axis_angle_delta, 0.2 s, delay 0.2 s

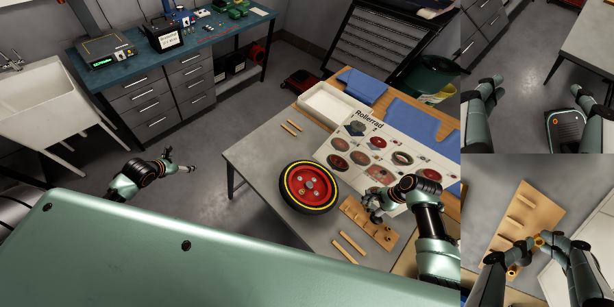R 431 -518 53, 0 0 -100, 100 -1 0, 7, tips 0 -13 145, 12 13 146, -12 11 146. L 402 299 151, 60 -11 -79, -18 -98 0, 107, tips 0 63 145, 12 -61 147, -12 -62 147. Base. Camera 118 14 797, 50 12 -86, 23 -97 0

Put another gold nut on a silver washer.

right position: 1.8 6.1 4.3; rotation: 0.00 0.00 1.00 47.6; gripper: 0.0; thumb: 0.0 1.2 -0.5; index: 0.0 -0.8 -0.3; middle: 0.0 -0.9 -0.4
left position: 0.0 0.1 0.0; rotation: -0.99 0.15 0.04 0.1; gripper: 10.7; thumb: 0.0 0.0 0.0; index: 0.0 0.0 0.0; middle: 0.0 0.0 0.0
base: 0.0 0.0 0.0
